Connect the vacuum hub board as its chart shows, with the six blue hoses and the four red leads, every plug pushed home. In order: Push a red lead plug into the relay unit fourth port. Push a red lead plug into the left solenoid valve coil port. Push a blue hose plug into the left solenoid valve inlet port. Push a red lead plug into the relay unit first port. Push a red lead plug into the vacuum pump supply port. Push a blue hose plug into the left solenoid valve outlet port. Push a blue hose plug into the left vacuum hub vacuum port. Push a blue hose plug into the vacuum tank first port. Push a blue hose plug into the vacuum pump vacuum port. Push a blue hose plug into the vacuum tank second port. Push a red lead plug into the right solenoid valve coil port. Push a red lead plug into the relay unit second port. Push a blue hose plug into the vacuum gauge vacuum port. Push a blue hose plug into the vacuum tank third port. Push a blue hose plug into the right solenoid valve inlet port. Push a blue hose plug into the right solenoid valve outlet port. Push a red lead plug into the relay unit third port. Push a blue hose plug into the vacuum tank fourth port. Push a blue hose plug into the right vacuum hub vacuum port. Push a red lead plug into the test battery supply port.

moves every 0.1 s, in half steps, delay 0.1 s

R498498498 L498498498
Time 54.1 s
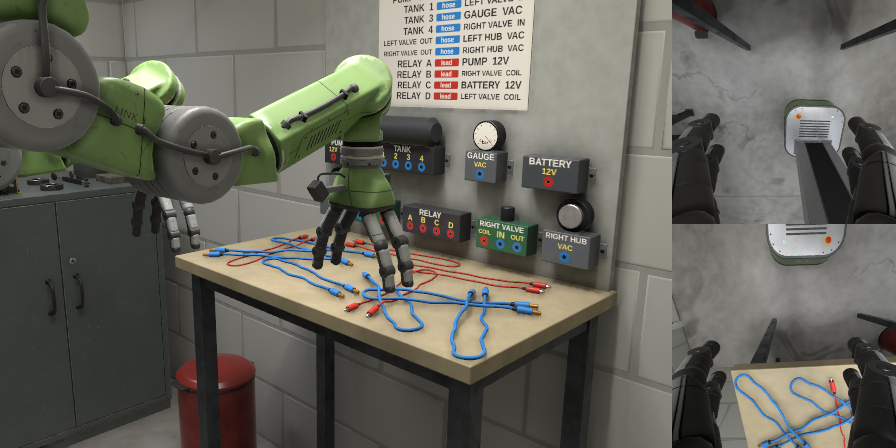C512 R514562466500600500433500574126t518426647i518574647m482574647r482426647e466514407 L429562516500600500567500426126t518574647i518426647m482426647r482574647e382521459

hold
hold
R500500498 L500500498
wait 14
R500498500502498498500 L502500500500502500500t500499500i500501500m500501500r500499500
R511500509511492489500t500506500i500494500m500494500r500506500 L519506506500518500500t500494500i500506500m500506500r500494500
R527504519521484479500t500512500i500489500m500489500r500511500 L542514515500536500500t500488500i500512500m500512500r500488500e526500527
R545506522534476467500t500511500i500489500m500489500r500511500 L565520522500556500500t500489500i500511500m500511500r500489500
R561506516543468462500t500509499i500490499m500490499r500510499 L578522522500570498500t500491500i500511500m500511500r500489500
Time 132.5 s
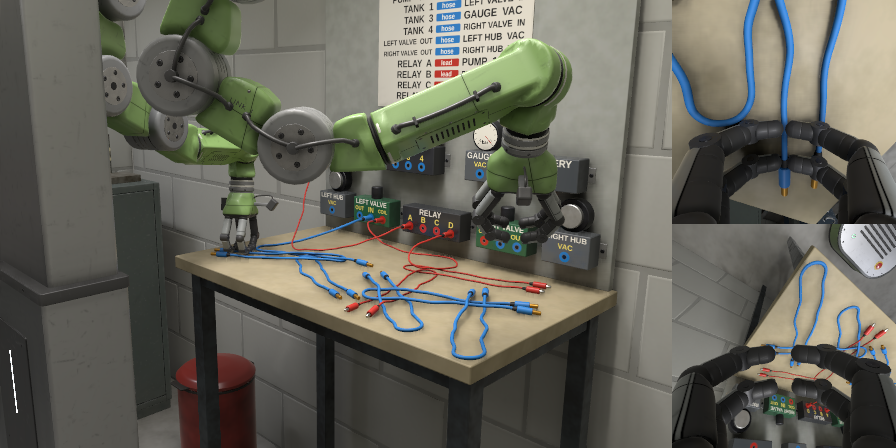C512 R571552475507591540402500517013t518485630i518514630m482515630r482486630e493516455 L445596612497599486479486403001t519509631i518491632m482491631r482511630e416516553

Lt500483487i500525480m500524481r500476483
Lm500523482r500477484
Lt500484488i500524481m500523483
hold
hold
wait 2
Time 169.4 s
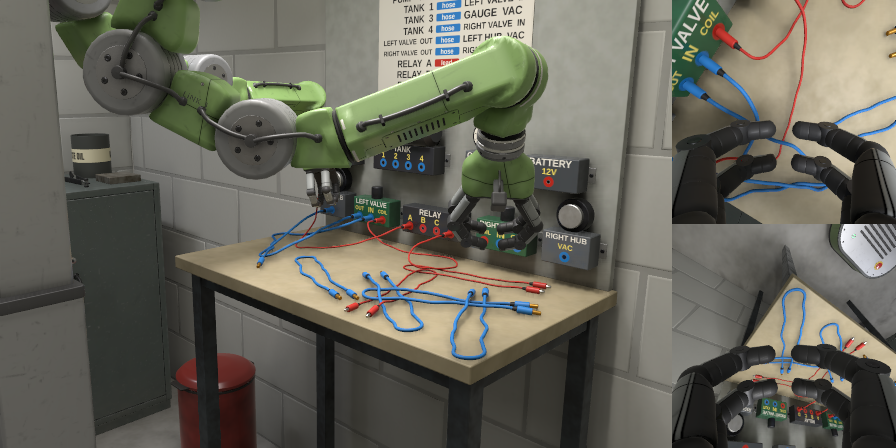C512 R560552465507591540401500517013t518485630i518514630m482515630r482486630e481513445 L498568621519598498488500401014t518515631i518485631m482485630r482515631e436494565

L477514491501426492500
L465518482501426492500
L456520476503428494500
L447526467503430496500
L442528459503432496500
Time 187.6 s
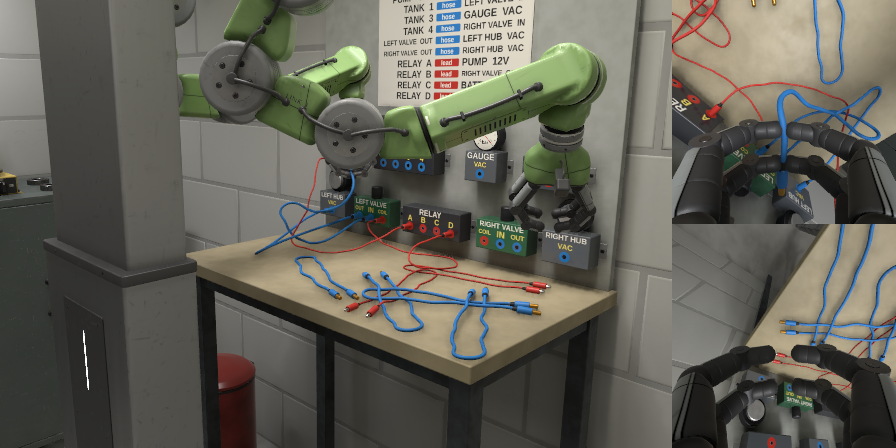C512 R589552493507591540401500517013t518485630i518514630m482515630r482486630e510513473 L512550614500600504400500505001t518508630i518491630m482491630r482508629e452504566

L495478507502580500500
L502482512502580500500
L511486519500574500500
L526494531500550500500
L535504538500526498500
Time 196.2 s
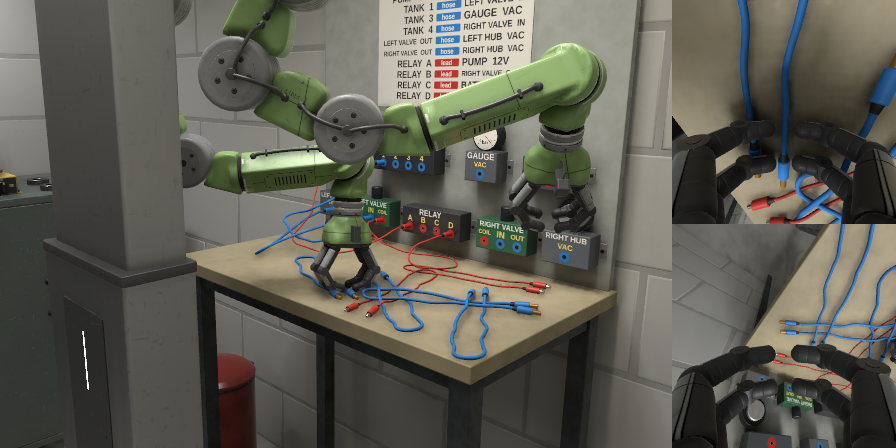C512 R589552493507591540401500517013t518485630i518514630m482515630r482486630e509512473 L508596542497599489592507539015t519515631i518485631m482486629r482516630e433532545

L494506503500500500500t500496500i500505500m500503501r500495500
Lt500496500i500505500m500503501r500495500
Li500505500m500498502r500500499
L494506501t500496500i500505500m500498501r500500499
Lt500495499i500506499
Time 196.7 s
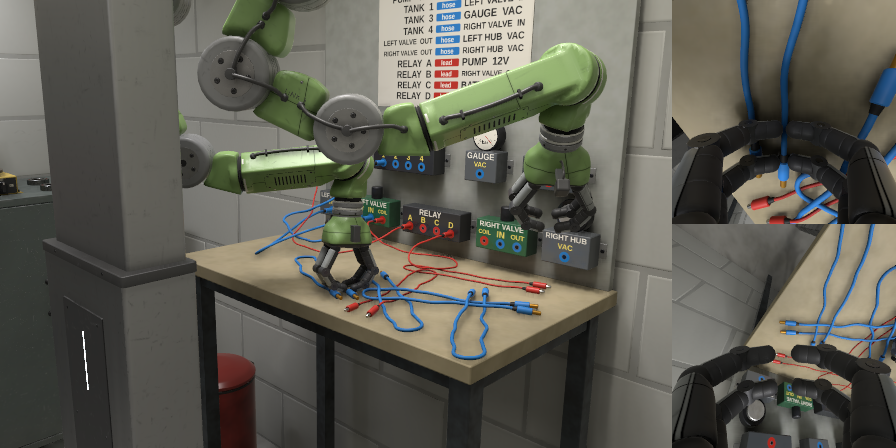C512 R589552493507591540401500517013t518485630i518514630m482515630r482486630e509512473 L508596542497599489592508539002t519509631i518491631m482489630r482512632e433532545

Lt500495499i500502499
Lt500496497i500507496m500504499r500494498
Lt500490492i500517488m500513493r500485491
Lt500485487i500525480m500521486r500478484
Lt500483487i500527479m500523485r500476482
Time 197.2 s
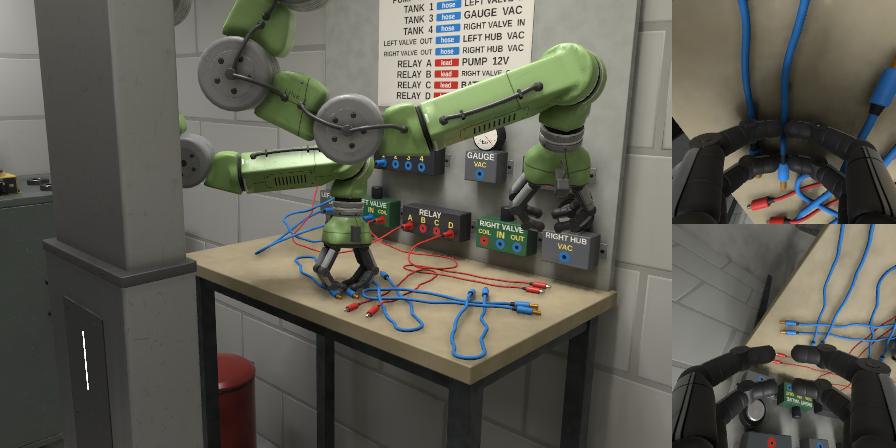C512 R589552493507591540401500517013t518485630i518514630m482515630r482486630e509512473 L508596542497599489592508539000t519507632i518491632m482488629r482512631e433532545

Lt500484487
L494504501
L494494501r500475482
L494480501r500475481
L496470501r500474480
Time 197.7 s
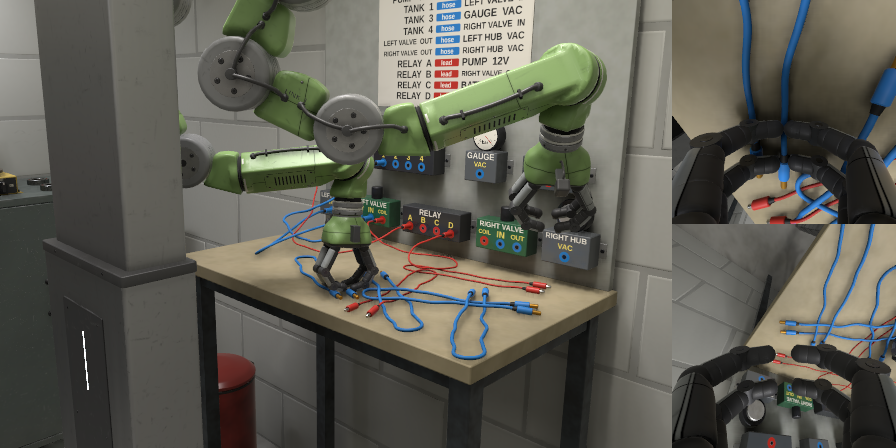C512 R589552493507591540401500517013t518485630i518514630m482515630r482486630e509512473 L508596542496599489592508539000t519507631i518491632m482489628r482512632e433532545

L498470500t500483487
L498480500t500485488i500525481m500517492r500475481
Lt500485489i500525482m500512495r500482488
Le498510500
Lm500514491
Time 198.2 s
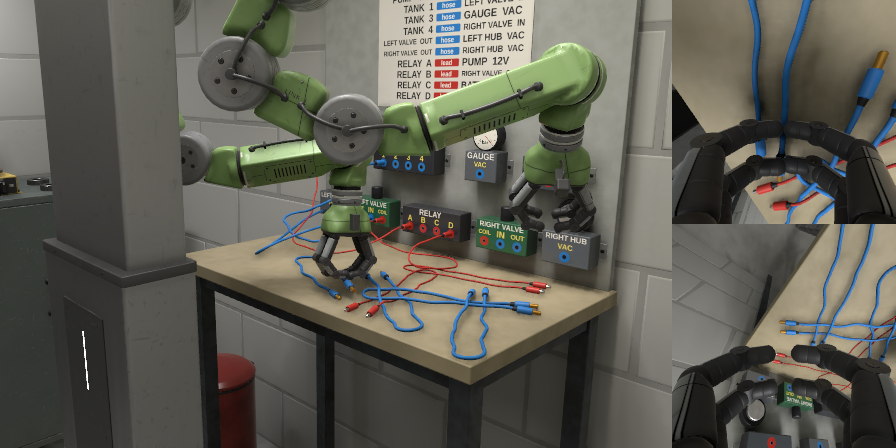C512 R589552493507591540401500517013t518485630i518514630m482515630r482486630e509512473 L508590542497599489592507539000t519507631i518491632m482495627r482505628e433531545

Lt500484488m500515491
hold
L496502501
L496512501
L498524502
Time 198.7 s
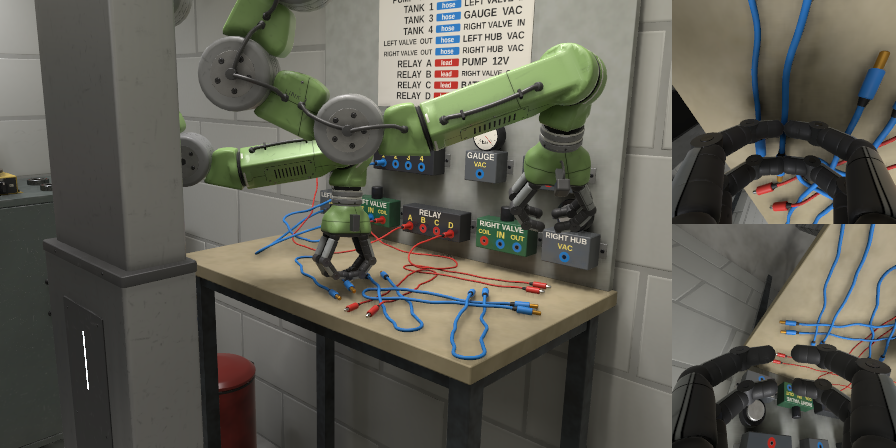C512 R589552493507591540401500517013t518485630i518514630m482515630r482486630e509512473 L508591542497599489592508539000t519507632i518492632m482495627r482505628e433531545

L500532502500502498500
L498530502
L498518500
Lt500482487i500527479m500517490r500482488
Lt500482486i500528478m500518490r500482488
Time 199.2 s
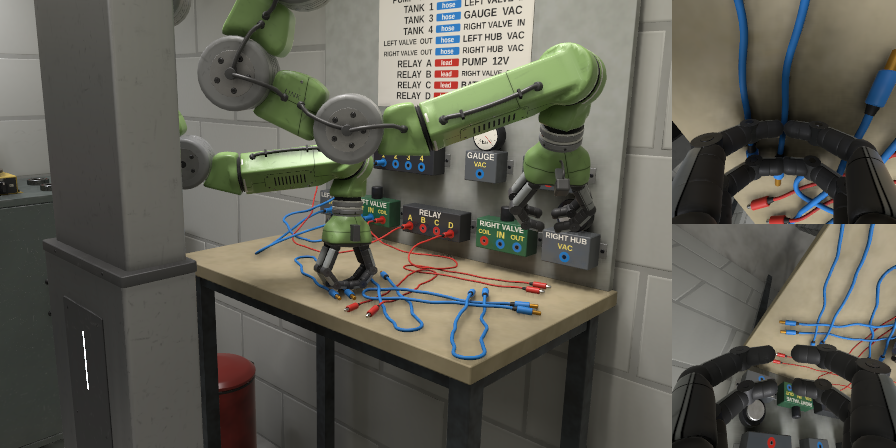C512 R589551493507591540401500517013t518485630i518514630m482515630r482486630e509512473 L508596542498599489592507538000t519507632i518492632m482494626r482505627e433533545

hold
hold
L500500500500500500500
hold
Lm500518489r500482487
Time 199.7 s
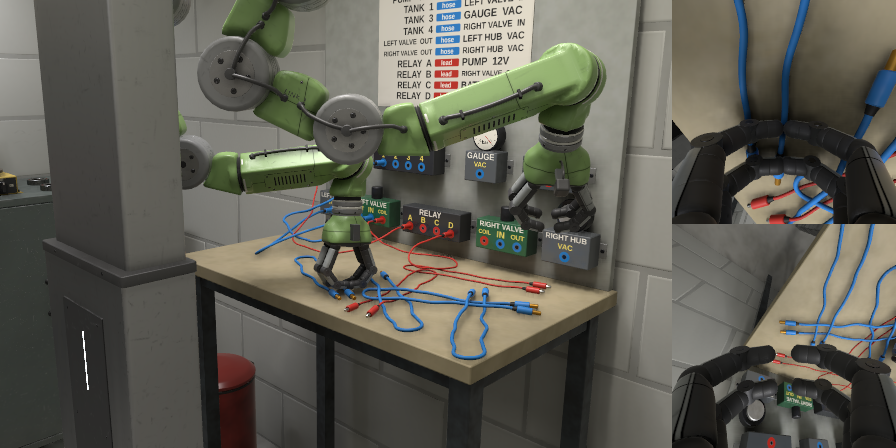C512 R589552493507591540401500517013t518485630i518514630m482515630r482486630e509512473 L509595542498599488592507538000t519507632i518491632m482495627r482505628e433533545

Lm500518488
hold
L498498500500500500500
hold
Lr500481486
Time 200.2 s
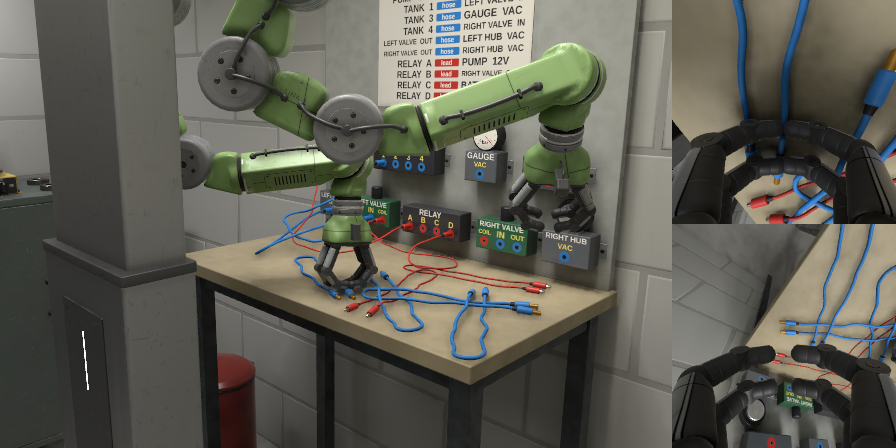C512 R589552493507591540401500517013t518485630i518514630m482515630r482486630e509512473 L509595542498599488592507538000t519507632i518492632m482495627r482505628e433533545

hold
L498500498r500481487
L494506499502500500500t500487489i500522483m500513492r500487491
L492512499t500498495i500507493m500501499r500499498
L490514499502500502500t500507498i500495497m500491503r500509502
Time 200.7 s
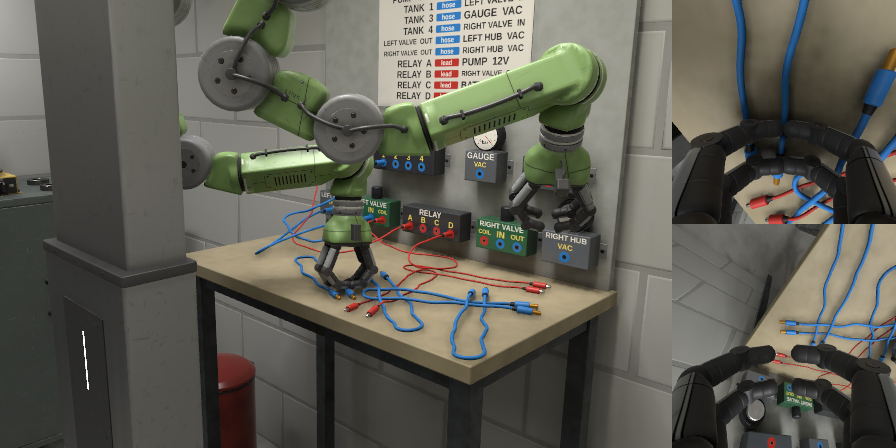C512 R589552493507591540401500517013t518485630i518514630m482515630r482486630e509512473 L509595542498599488592506538000t519507632i518492632m482495627r482505627e433533545

Lt500508499i500492499m500489505r500510504
Lt500508501i500491500m500489506r500509504
L496508501t500504501i500495501m500489508
Lt500501500m500489508
Lt500499500m500488509
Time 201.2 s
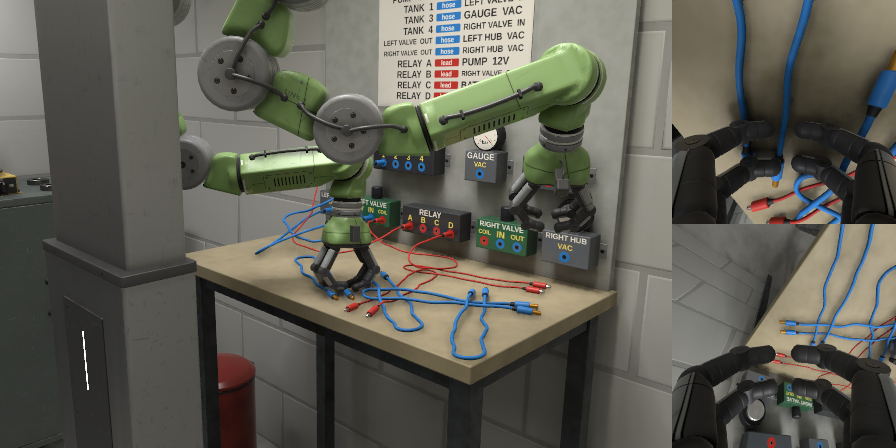C512 R589552493507591540401500517013t518485630i518514630m482515630r482486630e509512473 L508596542498599488592507538017t519517631i518484630m482490625r482516631e433533545

Lm500487510
Lm500486511
Lm500487511
Lm500487511
Lm500487511
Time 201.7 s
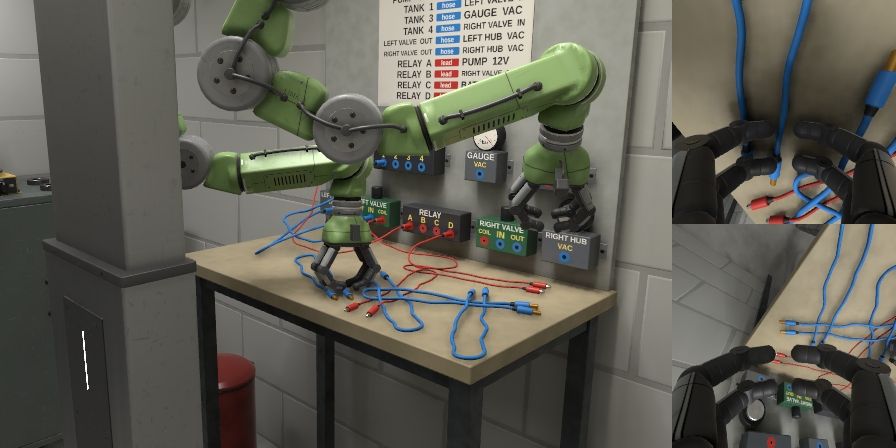C512 R588551493507591540401500517013t518485630i518514630m482515630r482486630e509512473 L509595542498599488592506538016t519516631i518484630m482486627r482516631e433533545

Lm500486511
L492512497504500501500m500486511
L490506499504502503500m500486512
L486498504506504503500m500485512
L484500514508508503500
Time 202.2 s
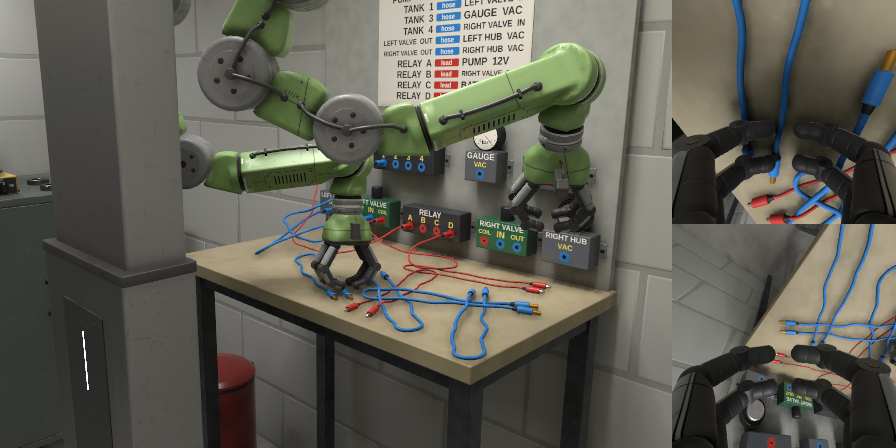C512 R589552493507591540401500517013t518485630i518514630m482515630r482486630e509512473 L508594543497599489592507538016t519516631i518484630m482482632r482516631e433532545

L485502524510512503500m500499500
L486506528511510505500m500505496
L491510521510504503500m500510493
L493510511m500508494
L496508503m500506496
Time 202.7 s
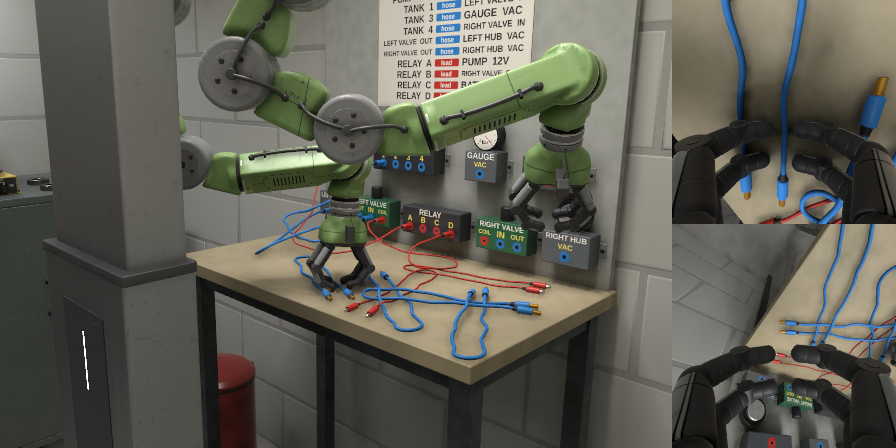C512 R589552493507591540401500517013t518485630i518514630m482515630r482486630e509512473 L505596548494600497594507532016t519516631i518484630m482480633r482516631e432533545

Lm500504498
L496504501
Lm500502499
Lt500501501r500500501
hold
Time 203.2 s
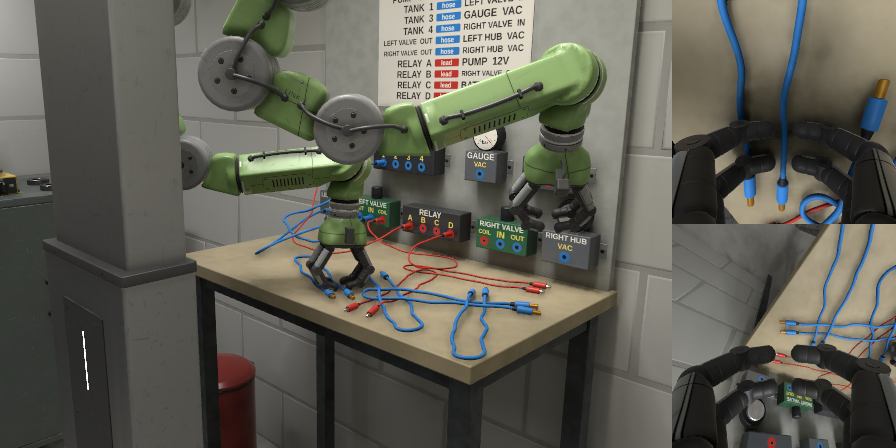C512 R589552493507591540401500517013t518485630i518514630m482515630r482486630e509512473 L505597548494600498594506532015t519515630i518484630m482485630r482516630e432533545

hold
hold
Lt500499501i500502500m500502500r500498501
Lt500496500i500505500m500505500r500495500
hold
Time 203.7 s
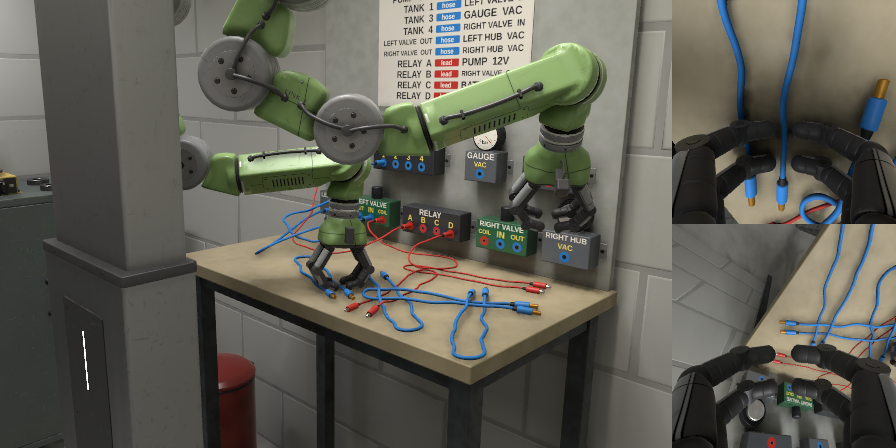C512 R589552493507591540401500517013t518485630i518514630m482515630r482486630e509512473 L505597548494600498594506532014t519514630i518485630m482486630r482515630e432533545

L496504501502500502500t500496500i500505500m500505500r500495500
Li500505500m500505500r500496501
L496502499500500500500t500497501i500505500m500505500r500496501
Lt500497501i500505500m500505500r500496501
L496504501t500496500i500506499m500503499r500495500
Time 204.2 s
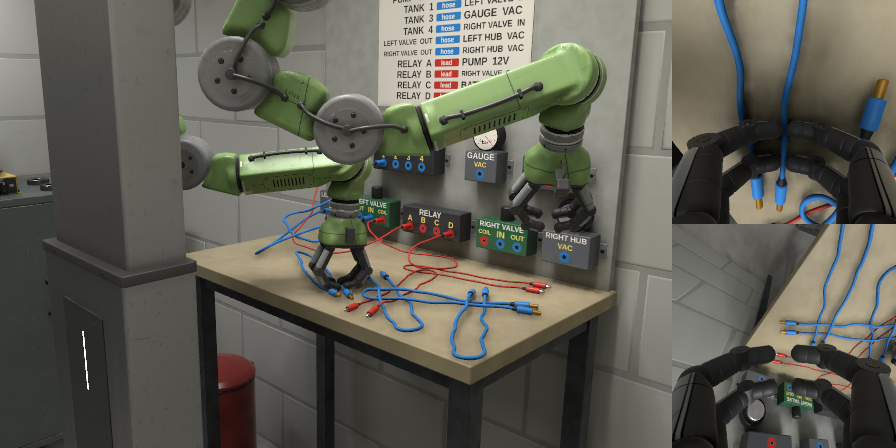C512 R589552493507591540401500517013t518485630i518514630m482515630r482486630e509512473 L505597548494600498594506532002t519509631i518491631m482490631r482509631e432533545

L497502508t500495500i500506499m500501499r500494500
L500502518t500498498i500505497m500505497r500496498
L501502526t500494495i500512493m500512493r500491494
L503502526t500490492i500518488m500519488r500485489
L502502518t500488492i500519487m500520487r500483488
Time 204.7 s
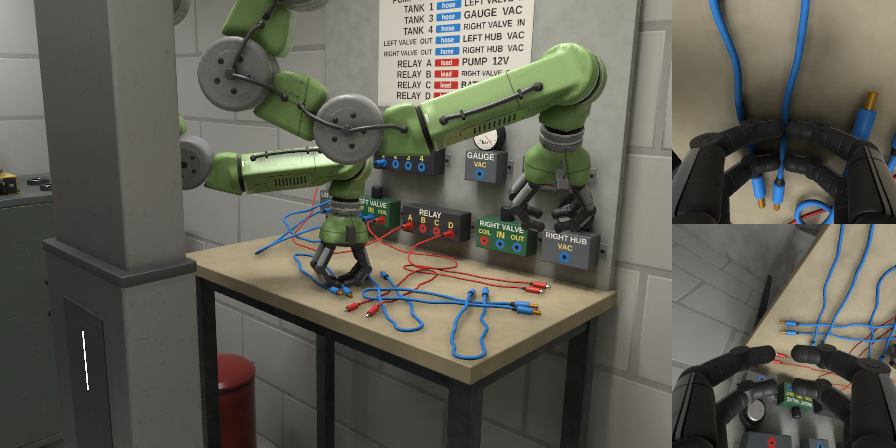C512 R589552493507591540401500517013t518485630i518514630m482515630r482486630e509512473 L506597552494600498594507532000t519508631i518492632m482490631r482507631e433533545

hold
Lm500519488
Lr500484489
hold
hold
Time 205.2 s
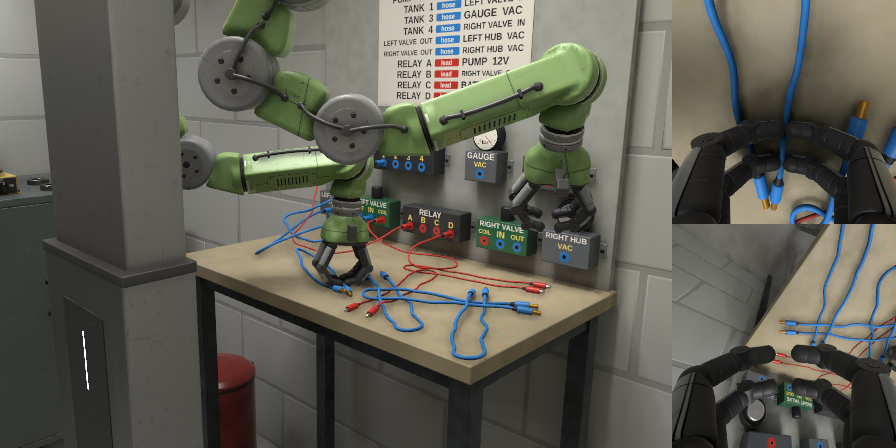C512 R589552493507591540401500517013t518485630i518514630m482515630r482486630e509512473 L506597553494600498594507532000t519508631i518492632m482490631r482507630e434533546

hold
L496502503498498500500t500490493i500516489m500517489r500486491
L496504503t500497496i500507494m500508494r500495496
Lt500505499i500496498m500498498r500505500
L496504501t500507500i500492499m500494499r500509500
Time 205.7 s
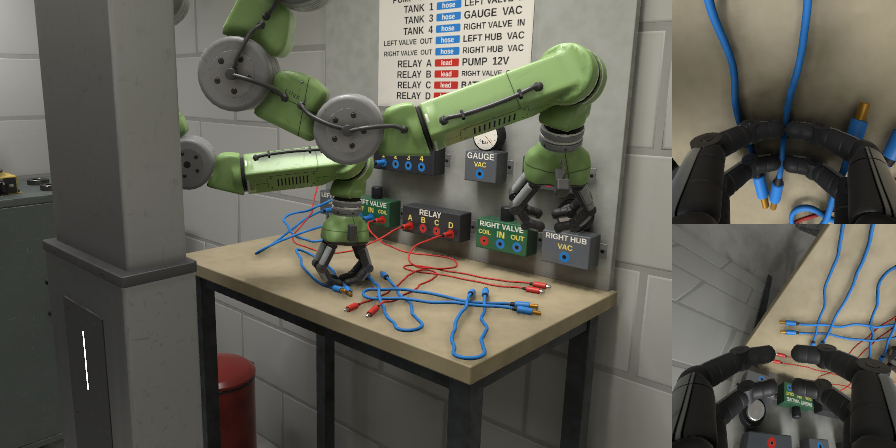C512 R589552493507591540401500517013t518485630i518514630m482515630r482486630e509512473 L506597553493600497594507533001t519509630i518492631m482490631r482507630e434533546

Lt500507501i500491500m500494500r500509501
L496502499t500506502i500494501m500495501r500508502
L499502490t500505502i500498501m500496501r500506502
L503502479t500504502
L506504471
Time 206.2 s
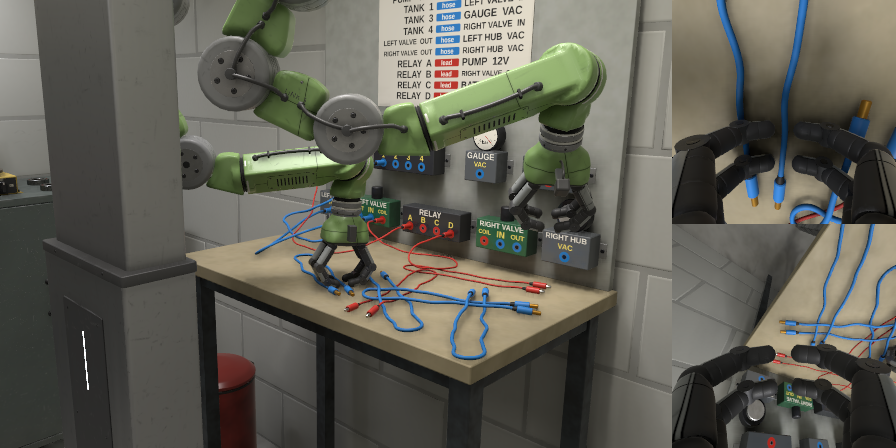C512 R589552493507591540401500517013t518485630i518514630m482515630r482486630e509512473 L507597552494600497594507533017t519516630i518484631m482483631r482517630e434533546

L506504471
L502504482t500502502r500502502
Lt500498500i500505498m500504498r500498499
L497504496t500494498i500510495m500510496r500492497
Lt500490495i500514492m500515492r500486493
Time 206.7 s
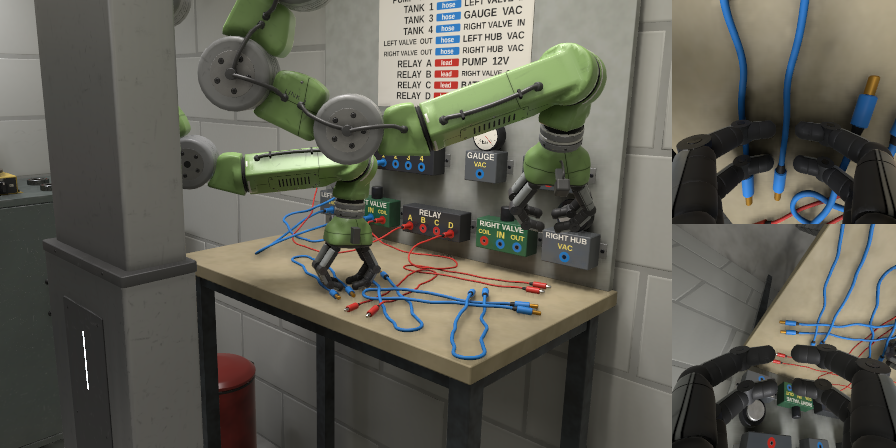C512 R589552493507591540401500517013t518485630i518514630m482515630r482486630e509512473 L508597548494600498594507533014t519516630i518486630m482484630r482516630e435533545

Lt500491496i500512493m500513493r500487494
Lt500505503i500491504m500494504r500506504
Lt500506504i500489505m500491505r500508505
Lt500507504i500488505m500491505r500509505
Lt500506503i500496502m500493503r500506503
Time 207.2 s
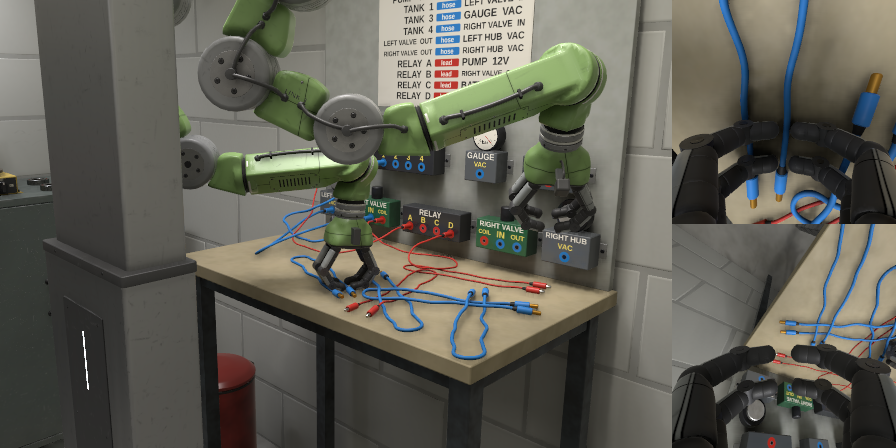C512 R589552493507591540401500517013t518485630i518514630m482515630r482486630e509512473 L508597548493600497594507533012t519514629i518485630m482485630r482514629e435533545

Lt500505503
Li500502499r500504502
hold
Lm500500501
Lm500501500
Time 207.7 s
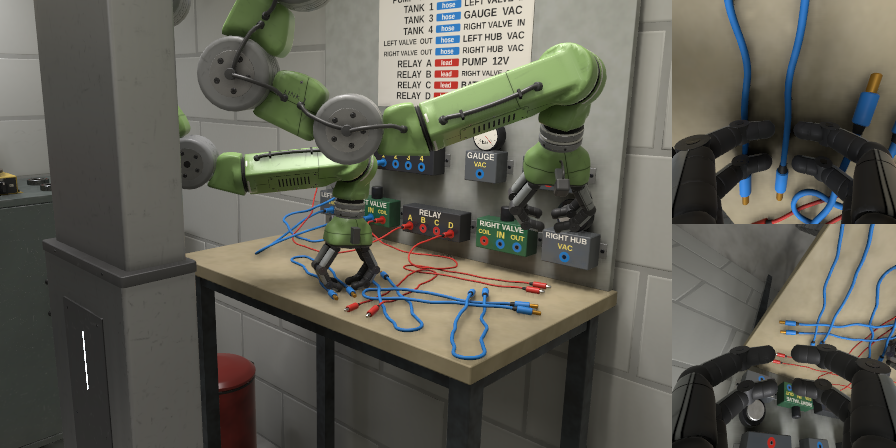C512 R589552493507591540401500517013t518485630i518514630m482515630r482486630e509512473 L508597548494600497594507533016t519516630i518484631m482481632r482516630e435533545

L501504494500502502500m500502500
L505504489499506504500m500502499r500503502
L505504489t500503503m500502499
L499504494m500502499
hold
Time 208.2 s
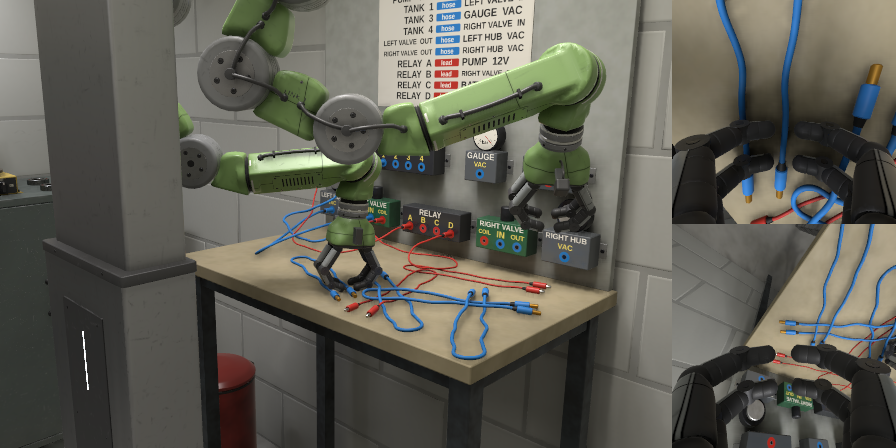C512 R589552493507591540401500517013t518485630i518514630m482515630r482486630e509512473 L509596547492600497595508531016t519516631i518484630m482483631r482517631e437532545

L497504496r500502502
hold
Lt499502502
L497506496
L499506490r500501502
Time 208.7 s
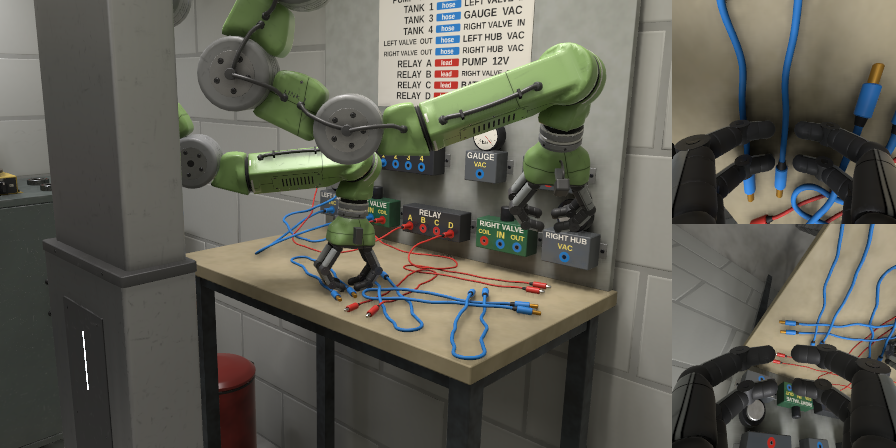C512 R589551493507591540401500517013t518485630i518514630m482515630r482486630e509512473 L509596547492600497595508531017t518517631i518484630m482484631r482517631e437532545

L500506488
L499506490t500501502r500501501
hold
hold
hold
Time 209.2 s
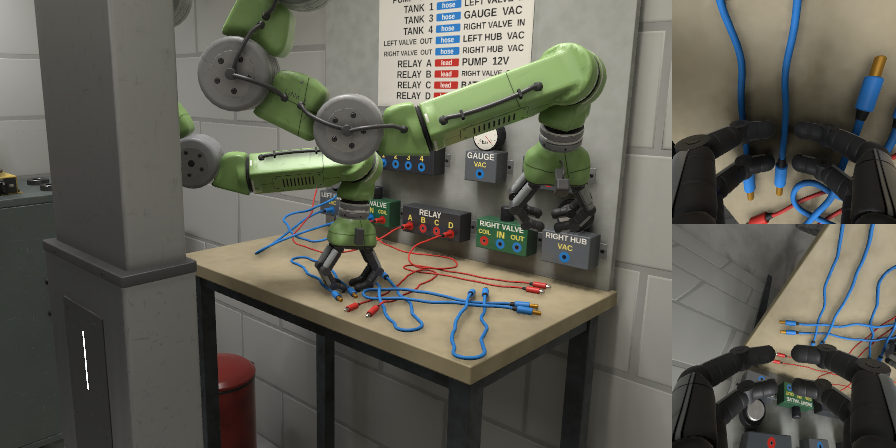C512 R589552493507591540401500517013t518485630i518514630m482515630r482486630e509512473 L510596545492600497595508531016t518516631i518484630m482484631r482516631e437532545

Lt501501502
Lt501497500i500504500m500505499r500496500
Lt500496500i500505500m500505500r500495500
Lt500496500i500505500m500505500r500495500
Lt500497500i500505500m500505500r500495500
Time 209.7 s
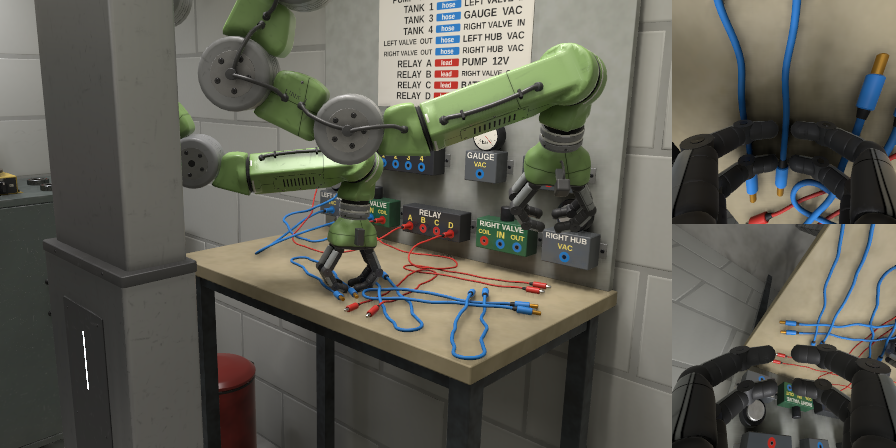C512 R589552493507591540401500517013t518485630i518514630m482515630r482486630e509512473 L510597545492600497595508531009t519513630i518488631m482488631r482512630e437532545

Lt500497500i500505500m500505500r500495500
Lt500497500i500505500m500500499r500501500
Lt500496500i500505500m500500499r500501500
Lt500496500i500506499
Lt500501500i500501499
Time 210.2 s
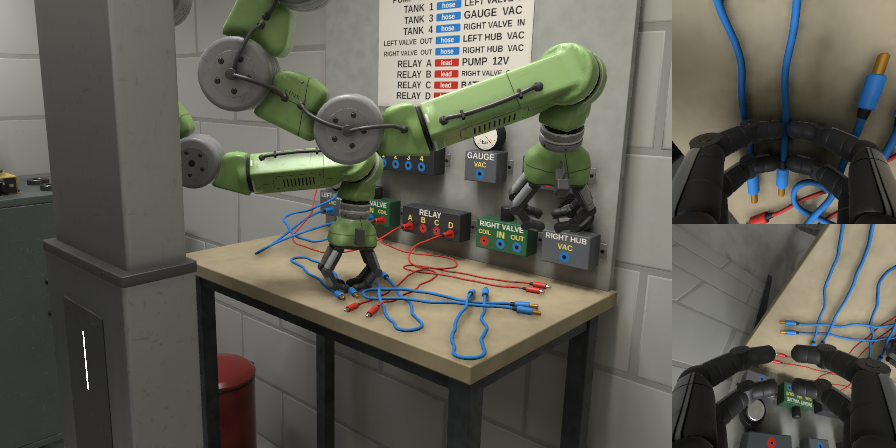C512 R589552493507591540401500517013t518485630i518514630m482515630r482486630e509512473 L510597545492600497595508531001t519510631i518492632m482488631r482511630e437532545

Lt500495496i500509494m500509495r500491495
Lt500489492i500518487m500518489r500482489
Lt500484489i500525481m500524483r500476483
hold
hold
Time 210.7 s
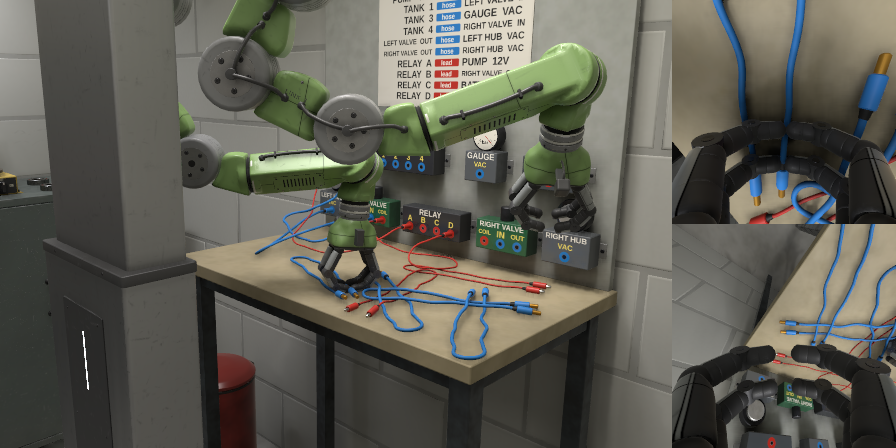C512 R589552493507591540401500517013t518485630i518514630m482515630r482486630e509512473 L509597545492600497595509530000t519509629i518494630m482491629r482508629e437532545

Lr500479485
L496496501
L496470501
L503440504500494498500i500523482m500522485
L517412518497474494500t500488493i500519487m500517489r500483490
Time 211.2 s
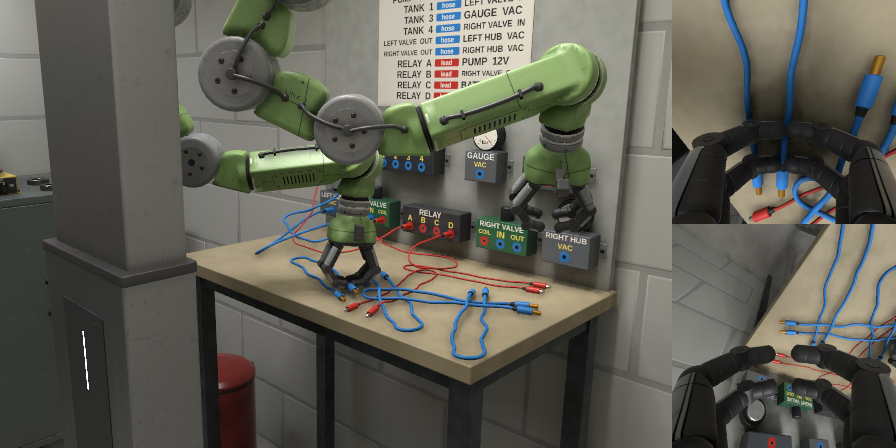C512 R589552493507591540401500517013t518485630i518514630m482515630r482486630e509512473 L509593545492600497595509531000t519509630i518494630m482491629r482508629e437532545

L531402534493452493500t500487492i500520485m500519488r500482488
L544402547490434489500t500485490i500523483m500522485r500479486
L551408554492424487500t500484489i500524481m500523484r500478484
L556410555494422485500
L550412556496422484500
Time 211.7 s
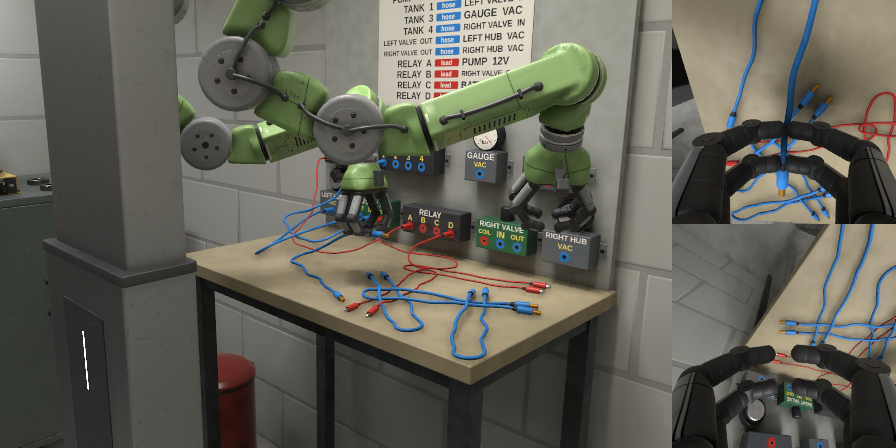C512 R589552493507591540401500517013t518485630i518514630m482515630r482486630e509512473 L520569555505599490568504573000t519509630i518494631m482491630r482508629e442524548

L533416566500420486500
L507430580505422489500
L470450593510432497500
L441468601510442503500
L427480602511450507500
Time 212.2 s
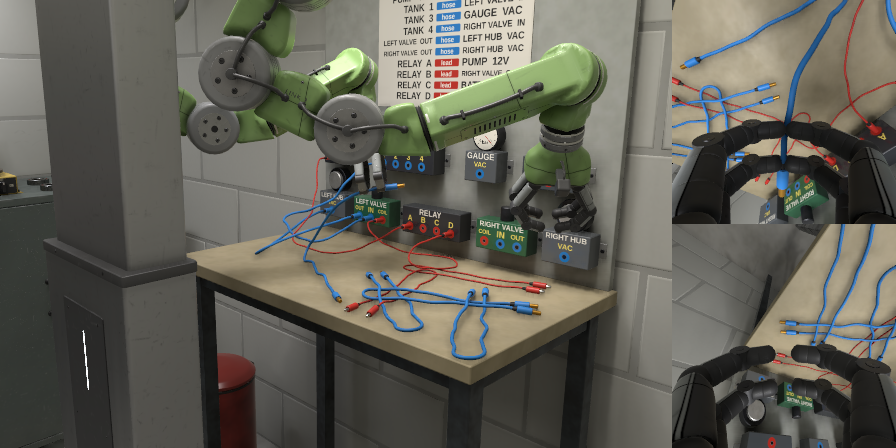C512 R589552493507591540401500517013t518485630i518514630m482515630r482486630e509512473 L522552576517599501509497600000t519509630i518494631m482491630r482508629e444517551

L421486603509454509500e477496511
L419488602510454511500e485496512
L421488601510456513500
L421488601508456513500
L421490603506456513500
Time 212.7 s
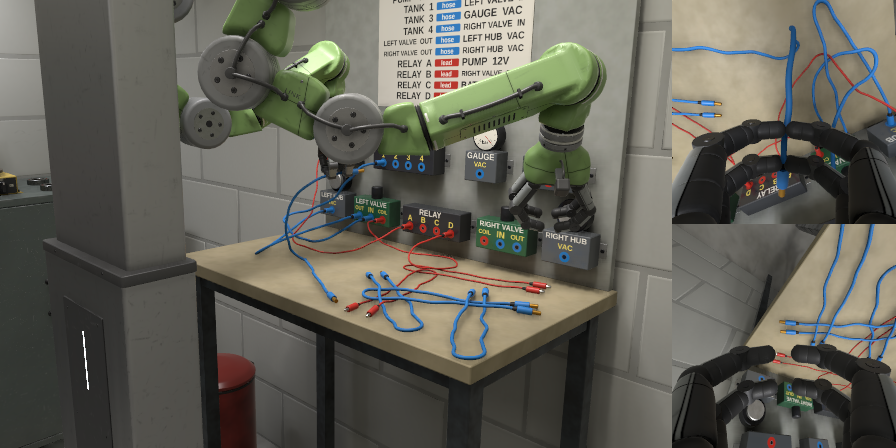C512 R589551493507591540401500517013t518485630i518514630m482515630r482486630e509512473 L504548599508599513472490596000t519509630i518494631m482491630r482508629e438515554

L421488603506456513500
L425488605506456513500
L436486609504456514500
L458490610504462512500
L509496602503478508500
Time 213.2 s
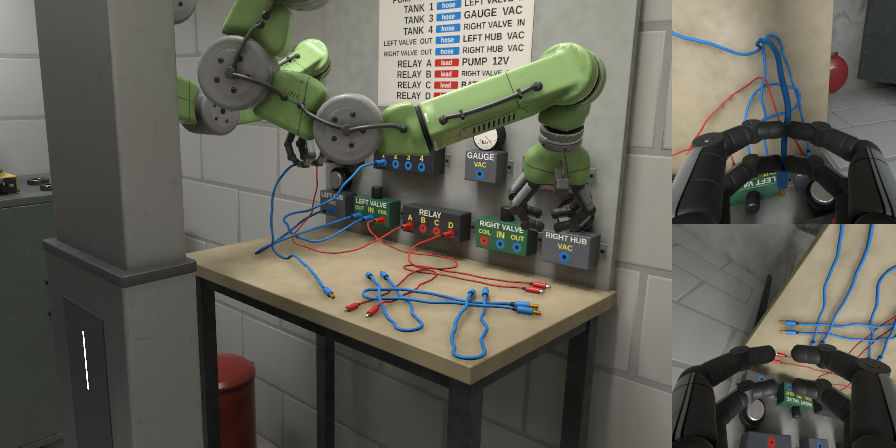C512 R589551493507591540401500517013t518485630i518514630m482515630r482486630e509512473 L483545629489598515436482575000t519509630i518494631m482491630r482508629e440509564

L550504586503492504500
L561506565
L548508544
L527504521502502500500
hold
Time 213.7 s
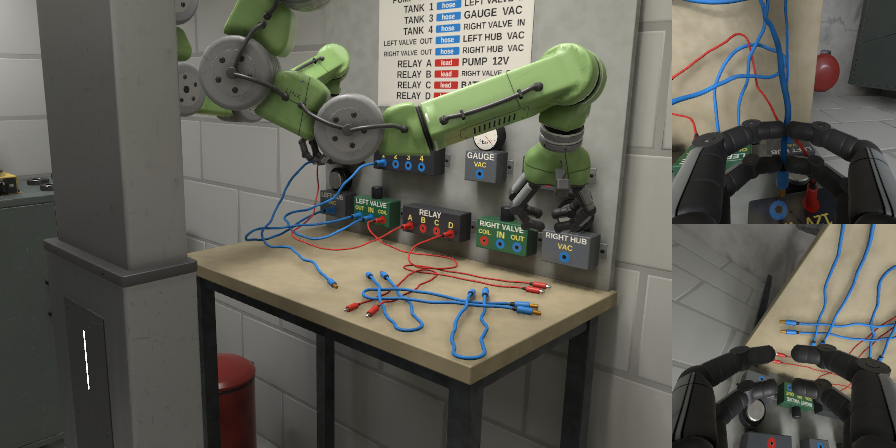C512 R589552493507591540401500517013t518485630i518514630m482515630r482486630e509512473 L492546648485598514431479570000t519509630i518494631m482491630r482508629e452504580

Lt500486491i500522484m500520487r500480487
Lt500490494i500516489m500515491r500486491
Lt500493496i500513492m500511494r500489494
hold
hold
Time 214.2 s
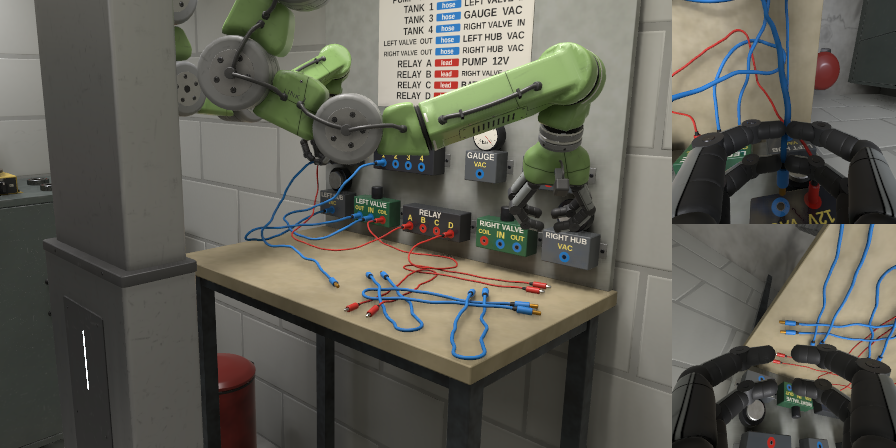C512 R588551493507591540401500517013t518485630i518514630m482515630r482486630e509512473 L493546648486598515432479570000t519509630i518493631m482491630r482509630e453504581

L504496501t500492495
L506494503500502500500
L509494507
L509498509
L509500509
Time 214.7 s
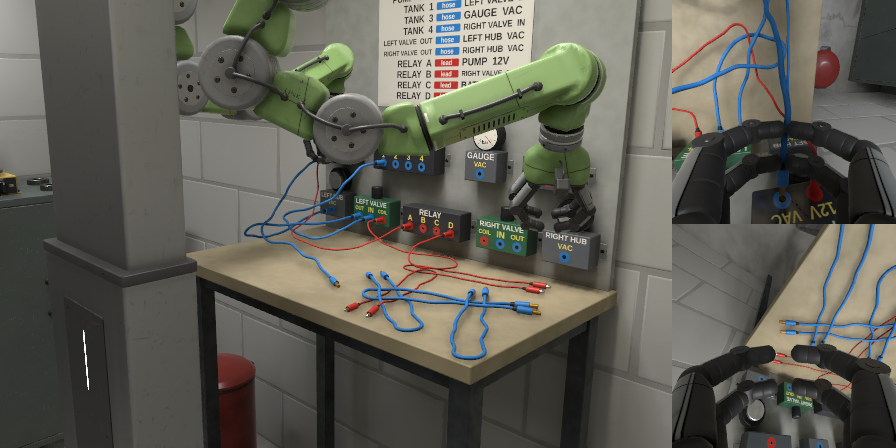C512 R589551493507591540401500517013t518485630i518514630m482515630r482486630e509512473 L494545649485598515432479570000t519509630i518493631m482491630r482509630e455503582

L509498509
L509500509
L509498509
L511498509t500490494i500515490m500514491r500487492
Lt500489493i500518488m500517490r500484490
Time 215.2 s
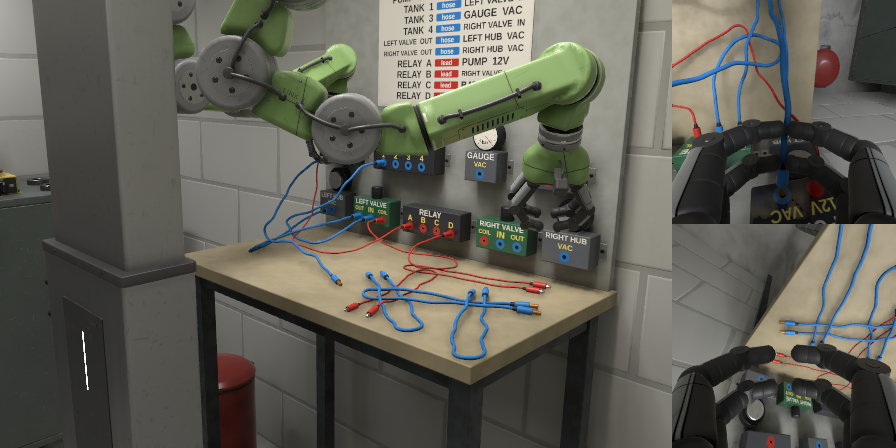C512 R588551492507591540401500517013t518485630i518514630m482515630r482486630e509512473 L496546650485598515432479571000t519509630i518493631m482490630r482509630e456502584

Lt500487492i500520486m500519488r500482488
Lt500486490i500522483m500521485r500480486
Lt500484489i500524481m500523483r500478484
Lt500483488i500525480m500524482r500477483
hold
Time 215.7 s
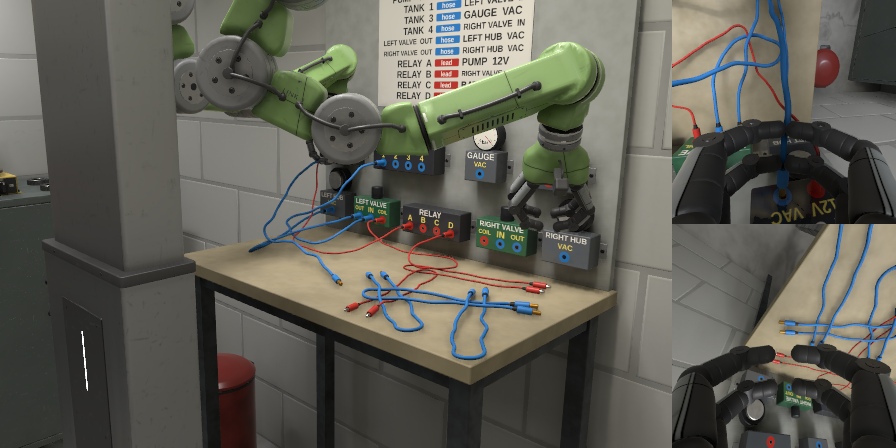C512 R588551493507591540401500517013t518485630i518514630m482515630r482486630e509512473 L496546650485598515432479571000t519509630i518494631m482491630r482508630e457502585

hold
L509492507
L507490505
L509492507
L511496509
